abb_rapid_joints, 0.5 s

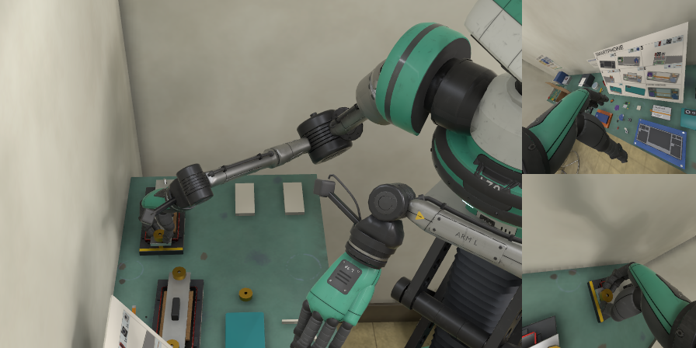R joints 0 36 14 99 0 -95 78, 383 -553 56, 2 0 -100, 0 -100 0, 23, tips 14 29 124, 24 66 125, 6 67 125, -10 40 58, -22 40 53. L joints 103 21 -90 101 64 -86 81, 491 -36 313, 0 0 -100, -100 0 0, 96, tips 15 12 123, 21 -106 124, 4 -106 125, -13 -107 122, -28 -104 102. Torso joints 318. Base. Camera 1017 325 1183, -54 -51 -67, -68 73 1
T_ROB_R: MoveAbsJ [0.0,35.6,14.0,98.7,-0.5,-95.1,78.3], vmax, fine, tool0;
T_ROB_R: g_MoveTo 23.0;
T_ROB_R: Set_thumb [14.1,28.7,124.3];
T_ROB_R: Set_index [23.6,66.5,125.5];
T_ROB_R: Set_middle [5.8,66.9,125.0];
T_ROB_R: Set_ring [-9.7,39.9,58.3];
T_ROB_R: Set_little [-21.7,39.9,52.8];
T_ROB_L: MoveAbsJ [103.5,20.8,-89.5,101.5,63.7,-86.3,81.5], vmax, fine, tool0;
T_ROB_L: g_MoveTo 96.0;
T_ROB_L: Set_thumb [15.0,12.0,123.1];
T_ROB_L: Set_index [21.1,-105.6,124.2];
T_ROB_L: Set_middle [4.0,-106.2,125.3];
T_ROB_L: Set_ring [-12.6,-106.9,121.5];
T_ROB_L: Set_little [-28.1,-104.4,102.2];
Set_torso [318.3];
Set_base [0.0,0.0,0.0];

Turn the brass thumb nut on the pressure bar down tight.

T_ROB_R: MoveAbsJ [-25.6,48.2,27.2,102.6,38.2,-55.5,25.4], vmax, fine, tool0;
T_ROB_R: g_MoveTo 27.6;
T_ROB_R: Set_thumb [15.1,26.7,124.3];
T_ROB_R: Set_index [23.6,69.5,125.5];
T_ROB_R: Set_middle [5.8,68.3,124.9];
T_ROB_R: Set_ring [-9.7,39.8,59.6];
T_ROB_R: Set_little [-21.8,39.7,54.0];
T_ROB_L: MoveAbsJ [103.3,20.8,-89.6,101.2,63.6,-86.0,81.3], vmax, fine, tool0;
Set_torso [319.3];
Set_base [0.1,-0.1,0.0];
